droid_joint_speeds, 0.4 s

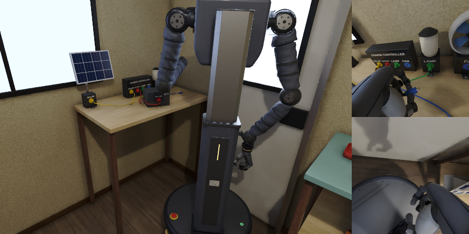R joints -9 21 -61 55 6 -31 131, 101 -151 513, -19 60 -78, 22 -74 -63, 10, tips 17 29 106, 17 65 108, 7 43 74, -10 41 66, -22 39 59. L joints 5 13 -11 104 -28 -91 98, 504 331 890, 36 0 -93, -10 -99 -4, 0, tips 18 -36 105, 20 -57 107, 6 -45 61, -10 -42 56, -22 -42 51. Torso joints 815. Base. Camera -1041 112 1319, 91 9 -40, 11 -99 3

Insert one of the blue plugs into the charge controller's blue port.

[0.00, 0.00, 0.00, 0.00, 0.00, 0.00, 0.00, 0.89, 0.000, 0.000, 0.000, 0.000, 0.000, 0.000, 0.000, 0.000, 0.000, 0.000, 0.000, 0.000, 0.000, 0.000, 0.000, 0.15, -0.06, 0.28, -0.07, -0.20, -0.38, 0.18, 1.00, 0.000, 0.003, 0.003, 0.000, 0.000, 0.000, 0.000, 0.000, 0.003, -0.002, -0.004, -0.002, 0.000, 0.000, 0.000, 0.000, 0.000, 0.000, 0.000]
